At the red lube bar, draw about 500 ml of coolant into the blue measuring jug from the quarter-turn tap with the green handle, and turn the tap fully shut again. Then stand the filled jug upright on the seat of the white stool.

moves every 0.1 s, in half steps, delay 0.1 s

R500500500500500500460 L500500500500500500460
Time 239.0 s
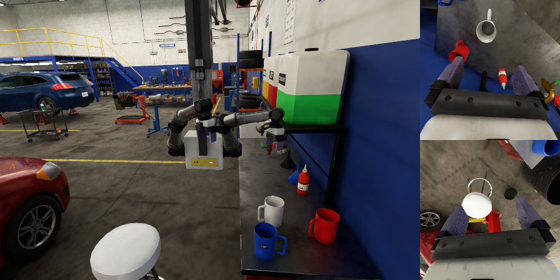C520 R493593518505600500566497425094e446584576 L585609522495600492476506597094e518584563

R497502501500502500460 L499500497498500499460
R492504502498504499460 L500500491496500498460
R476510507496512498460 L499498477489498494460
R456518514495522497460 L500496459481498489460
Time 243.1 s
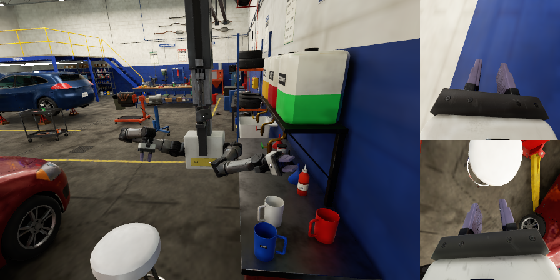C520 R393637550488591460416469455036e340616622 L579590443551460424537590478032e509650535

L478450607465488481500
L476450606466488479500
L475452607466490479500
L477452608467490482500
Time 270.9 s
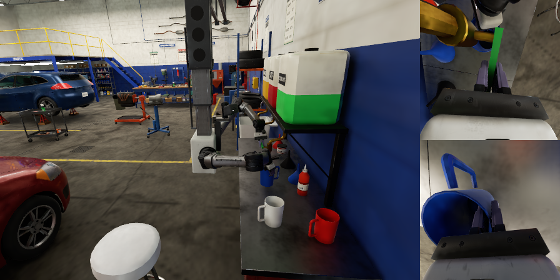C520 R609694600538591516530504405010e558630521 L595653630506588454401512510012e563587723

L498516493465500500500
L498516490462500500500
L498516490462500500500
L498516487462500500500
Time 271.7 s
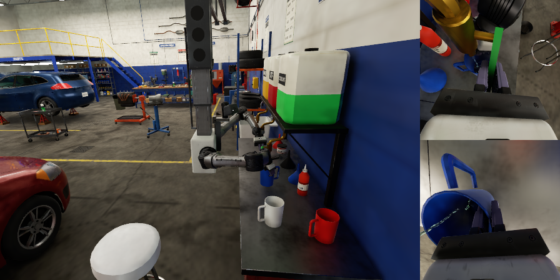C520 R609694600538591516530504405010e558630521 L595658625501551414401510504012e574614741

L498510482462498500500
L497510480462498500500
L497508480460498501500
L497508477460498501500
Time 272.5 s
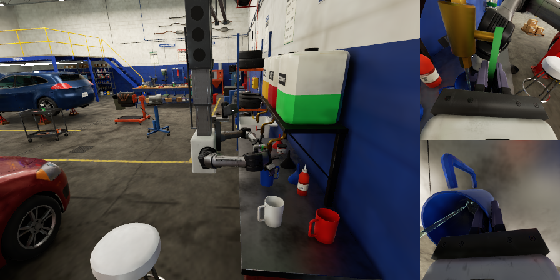C520 R609694600538591516530504405010e558630521 L594661618499498400400504501012e581668744

L497500483475494501500
L498500487484494499500
hold
hold
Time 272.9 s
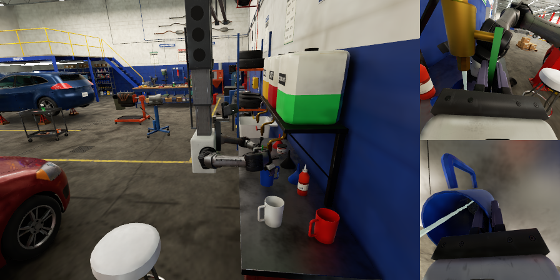C520 R609694600538591516530504405010e558630521 L594661616500485401400503500012e578684741

hold
L498502496501496499500
hold
hold
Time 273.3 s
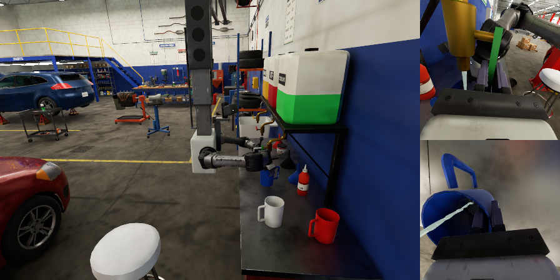C520 R609694600538591516530504405010e558630521 L594661616500485401400503500012e578683741

hold
hold
hold
hold
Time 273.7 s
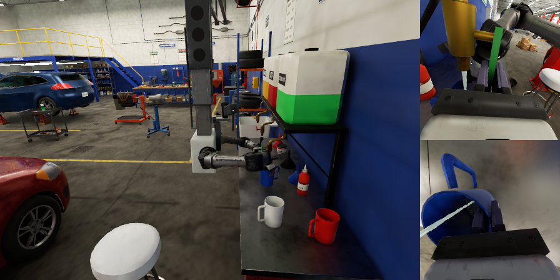C520 R609694600538591516530504405010e558630521 L594661616500485401400503500012e578683741

hold
hold
hold
hold
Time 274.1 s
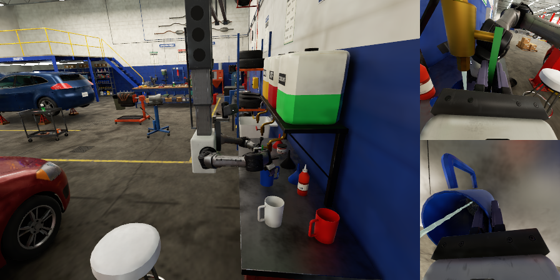C520 R609694600538591516530504405010e558630521 L594661616500485401400503500012e578683741

hold
hold
hold
hold
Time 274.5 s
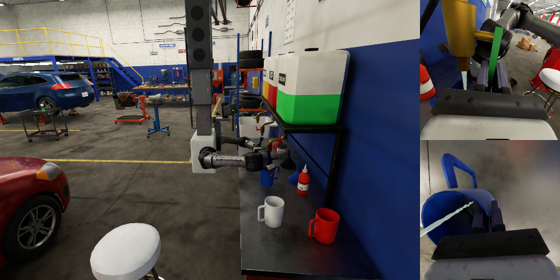C520 R609694600538591516530504405010e558630521 L594661616500485401400503500012e578683741

hold
hold
hold
hold
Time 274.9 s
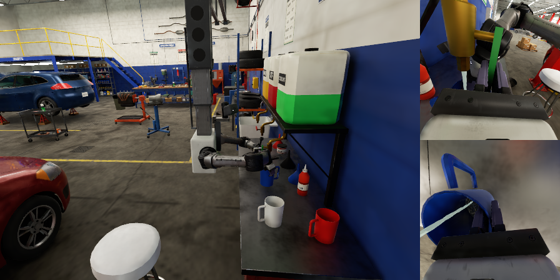C520 R609694600538591516530504405010e558630521 L594661616500485401400503500012e579683740

hold
hold
hold
hold
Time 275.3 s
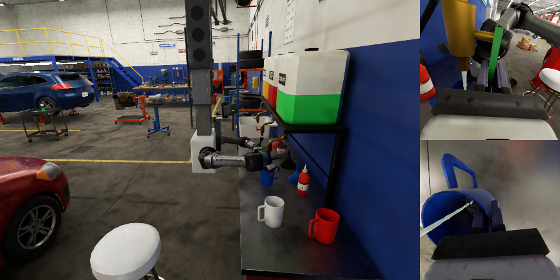C520 R609694600538591516530504405010e558630521 L594661616500485401400503500012e579683741

hold
hold
hold
hold
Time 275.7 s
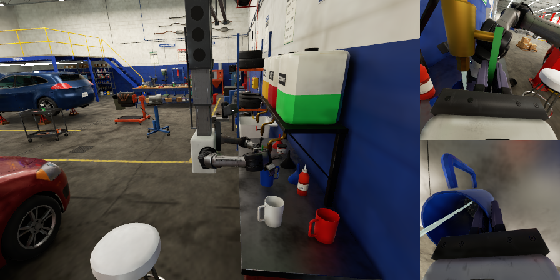C520 R609694600538591516530504405011e559630521 L594661616500485401400503500012e579683741

hold
L499500499
hold
hold
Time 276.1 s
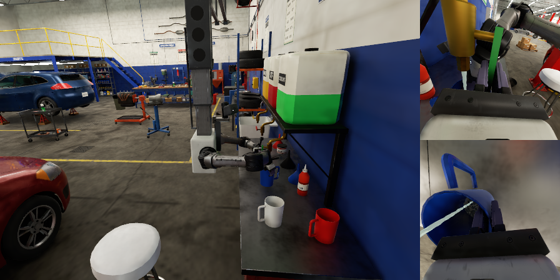C520 R609694600538591516530504405011e559630521 L594661616500485401400503500012e579683741

hold
hold
hold
hold
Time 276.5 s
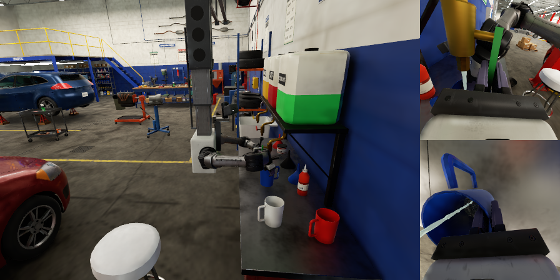C520 R609694600538591516530504405011e559630521 L594661616500486401400503500012e579683741

hold
hold
hold
hold
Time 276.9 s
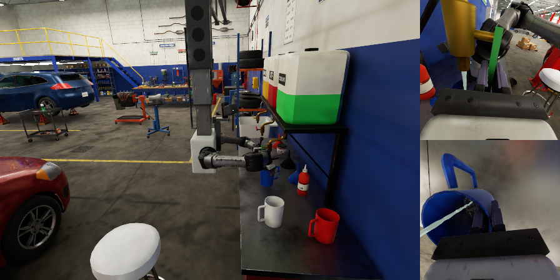C520 R609694600538591516530504405011e559630521 L594661616500486401400503500012e579683741

hold
hold
hold
hold
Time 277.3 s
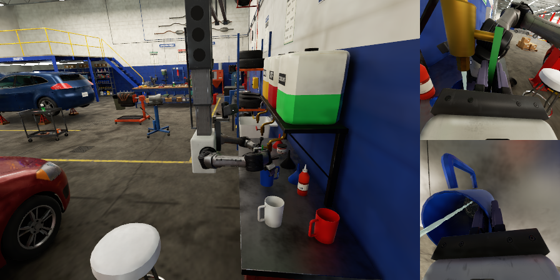C520 R609694600538591516530504405011e559630521 L594661616500486401400503500012e579683741

hold
hold
hold
hold
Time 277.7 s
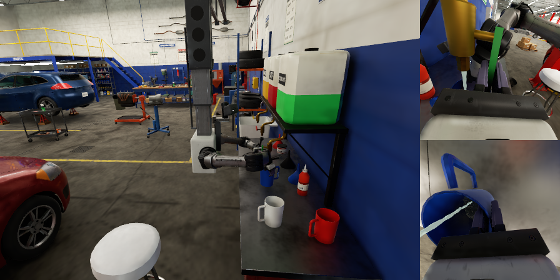C520 R609694600538591516530504405011e559630521 L594661616500486401400503500012e579683741

hold
hold
hold
hold
